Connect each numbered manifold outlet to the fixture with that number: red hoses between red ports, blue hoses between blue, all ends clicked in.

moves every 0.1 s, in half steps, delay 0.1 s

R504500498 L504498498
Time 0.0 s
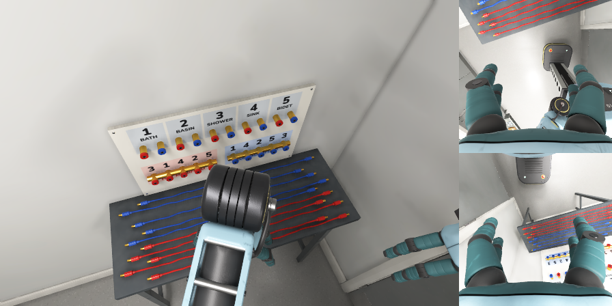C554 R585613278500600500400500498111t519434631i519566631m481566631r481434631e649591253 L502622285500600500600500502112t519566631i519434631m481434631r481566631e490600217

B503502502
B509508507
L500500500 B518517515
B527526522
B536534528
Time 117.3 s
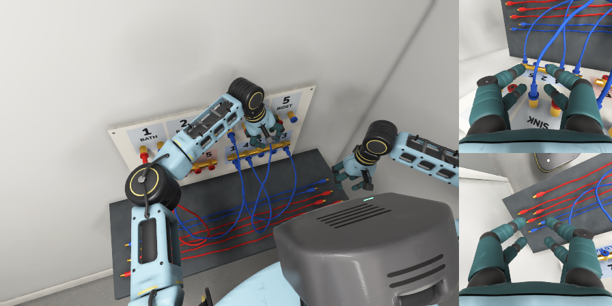C554 R593681354499600500400499507028t519478631i519522631m481522631r481478631e653626307 L529658379535592515413538469031t519524631i519477631m481477631r481523631e460624316

R509508499501526498500 L467482380483466520500m500501500r500499500e449472482
R509508499500526500500 L441496389484466516500
R507506498500524500500 L419506399488468513500
R504504499500522500500 L401516410488470511500
R503504499501520498500 L392520416489472509500
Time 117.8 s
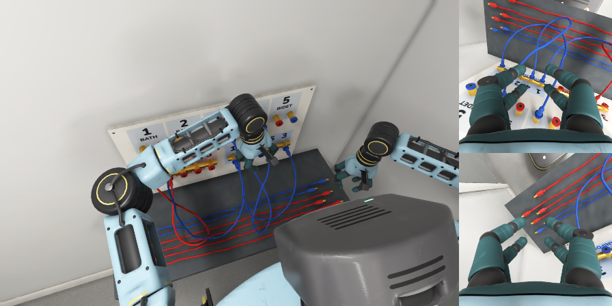C554 R595683355499600500403500526028t519478631i519522631m481522631r481478631e654626306 L519656356520597513420524445028t519522631i519478631m481478631r481522631e446620311

R504504499501518498500 L389522421489472507500
R506504500500518500500 L389522421489472507500
R507504498502518501500 L389524421489472507500e415508418
R507506498502518501500 L389524421489474507500
R505506497500518500500 L389524421489474507500
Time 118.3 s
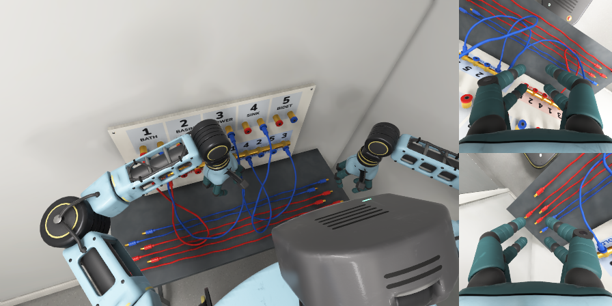C554 R596684355500600500408500539028t519478631i519522631m481522631r481478631e654626305 L495661340513599511432516429028t519522631i519478631m481478631r481522631e426623297

R504504499500518500500 L389522421489474507500
R504504499500518500500 L389522421489472507500
R506504500501518498500 L388524423491472508500
R507506498501518498500 L388524423491472508500
R507506498500518500500 L389524421491472508500
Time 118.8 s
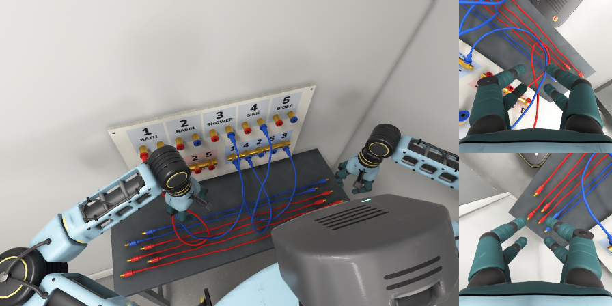C554 R597685355500600500414500551028t519478631i519522631m481522631r481478631e654626304 L471666324507600507447509416028t519522631i519478631m481478631r481522631e412625274

R507510498500520500500 L390528423489472507500
R507516498500522500500 L391536426492470506500
R508530496500528500500 L396550431492466506500
R508546494500532500500 L400566439494462506500
R507564492500536500500 L411584449494458505500
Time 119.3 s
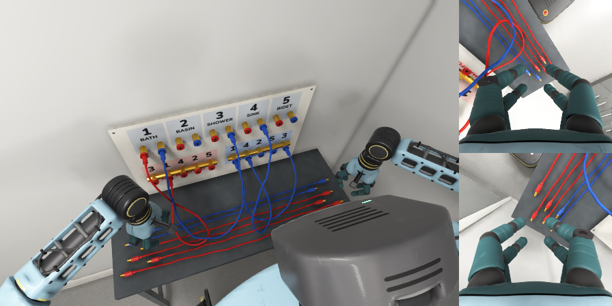C554 R599689355500600500424500565028t519478631i519522631m481522631r481478631e655626304 L448674309502600502467503406028t519522631i519478631m481478631r481522631e407626246

R507578490501540498500 L420598460497456503500
R508588488503542499500 L430608469497454501500
R508592488502544501500 L434612475499454502500
R509594486502544501500 L438614476499454502500
R507594485500544500500 L440614477499454502500
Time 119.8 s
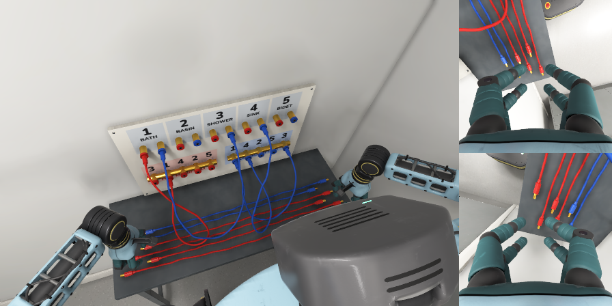C554 R600707354500600500447500585028t519478631i519522631m481522631r481478631e654627305 L432696302501600500499500400028t519522631i519478631m481478631r481522631e410626231

R499592483500540500500 L444614478499456502500
R485586481502536501500 L452612480502462501500
R461570477502526501500 L467600485502472501500
R440552472e474518557 L480586491
R426536470 L491572495
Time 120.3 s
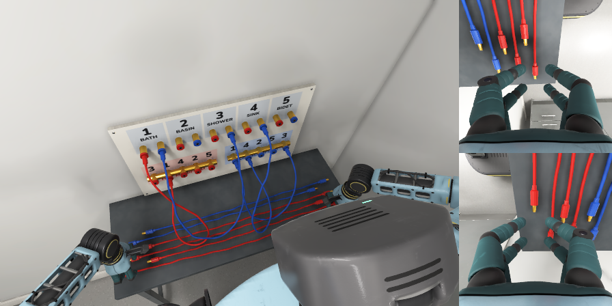C554 R597726350500600500471500596028t519478631i519522631m481522631r481478631e651631312 L422719299501600500527500404028t519522631i519478631m481478631r481522631e409628232

R425526472 L499562497
R438520478 L501548498
R455514484 L501532498
R478506491 L503516499
hold
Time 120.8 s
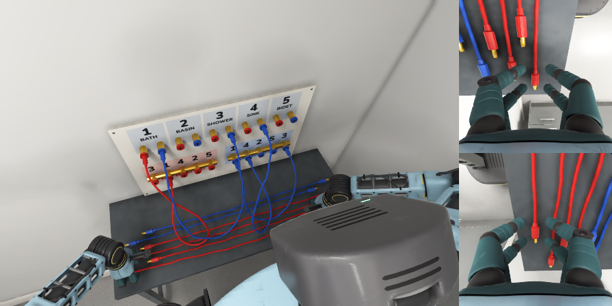C554 R583731346500600500472500596028t519478631i519522631m481522631r481478631e644635323 L421731299500600500528500404028t519522631i519478631m481478631r481522631e409632237

hold
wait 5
R503500499 L503500499
hold
hold
R503500499
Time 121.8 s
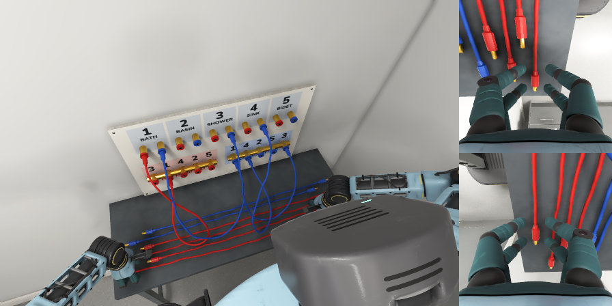C554 R583731345500600500472500596028t519478631i519522631m481522631r481478631e644635324 L421731299500600500528500404028t519522631i519478631m481478631r481522631e408632237

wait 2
R499508497500502500500 L502506501500498500500
R499516497 L504516501
R499524497 L504524501
R498528499 L503528499
R500528500 L503528499
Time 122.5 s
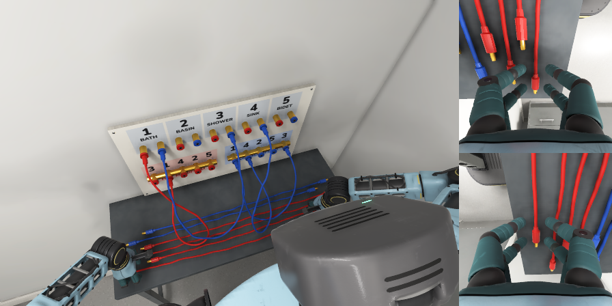C554 R583734345500600500473500596028t519478631i519522631m481522631r481478631e643636325 L421733299500600500529500404028t519522631i519478631m481478631r481522631e408633239

R501526498 L503526499
R501518498 L501518498
hold
Rt500504500i500496500m500496500r500504500 L501508498t500496500i500504500m500505500r500495500
Lm500505500
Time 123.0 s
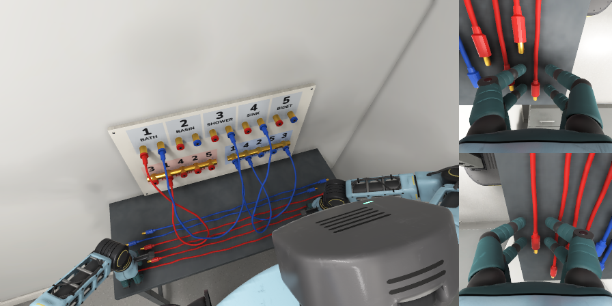C554 R583737345500600500473500596028t519478631i519523631m481523631r481478631e641638326 L422737299500600500529500404027t519522631i519478631m481478631r481522631e408635241

Lt500496500
Rt500504500i500496500m500496500r500504500 Lt500496500i500504500m500505500r500496500
Rt500504500i500496500m500496500r500504500 Lt500496500i500504500m500505500r500496500
Rt500504500i500496500m500496500 Lt500496500i500504500r500496500
Rt500504500i500496500m500496500r500504500 Lt500496500i500504500m500505500r500496500
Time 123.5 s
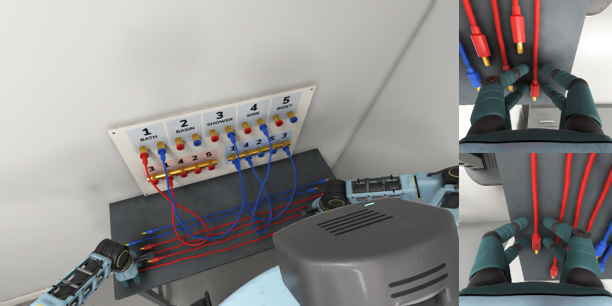C554 R583737345500600500473500596020t519482631i519519631m481519631r481481631e641638326 L422737299500600500529500404018t519517631i519482631m481482631r481518631e408635241

Rt500504500i500496500m500496500r500504500 Lt500496500i500504500r500496500
Rt500504500i500496500m500496500 Lt500496500i500504500m500504500r500496500
Rt500499500i500499500m500499500r500500501 Lt500496500i500499500m500502500r500501500
Rt500508497i500487495m500487495r500513495 Lt500496500m500499500
Rt500516493i500475488m500475488r500525488 Lt500496500
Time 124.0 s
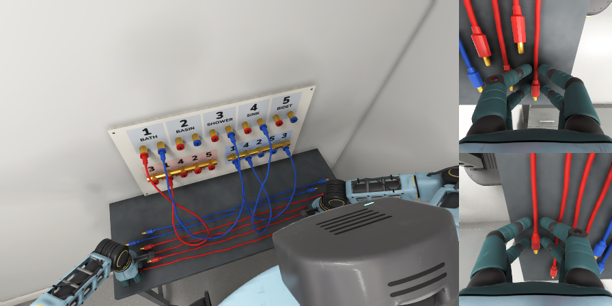C554 R582737345500600500473499596012t519487631i519515631m481516631r481484631e641638326 L422737299500600500529500404008t519512631i519487631m481485631r481515631e408635241

Rt500521489i500469481m500468481r500533481 Lt500497499i500507498m500506498r500494498
Ri500473483 Lt500490495i500520492m500520492r500481492
Rm500471483r500530483 Lt500483490i500531483m500531483r500469484
Lt500481489i500531481m500532481r500469482
R502500501 L501500498
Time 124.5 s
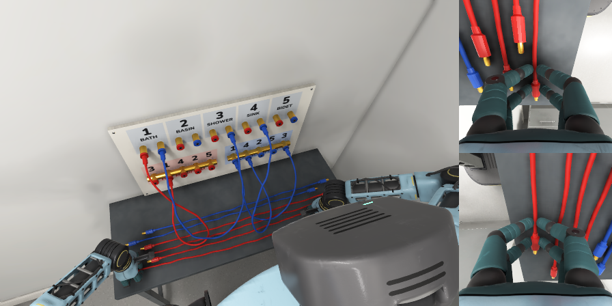C554 R582738345500600500473500596002t519490629i519509629m481512629r481487629e641638327 L422738299500600500528500404003t519509630i519489630m481488630r481513630e408635241

R502488501 L501488498
R501472498 L503472490
R500458494 L509456480
R501452490 L512452468
R501454490 L515454465
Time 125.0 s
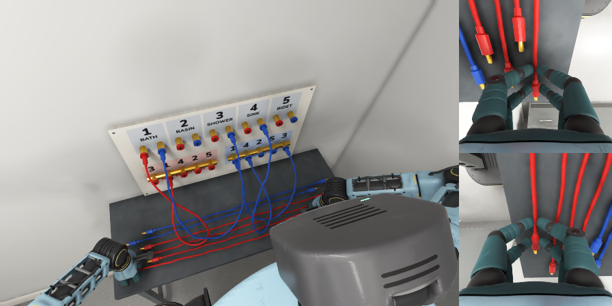C554 R582734345500600500473500596002t519490629i519509629m481512629r481488629e643637325 L422734298500600500529500404003t519509630i519489630m481488630r481512630e408633238

R502464494 L513464473
R501480498
L502492494
hold
hold
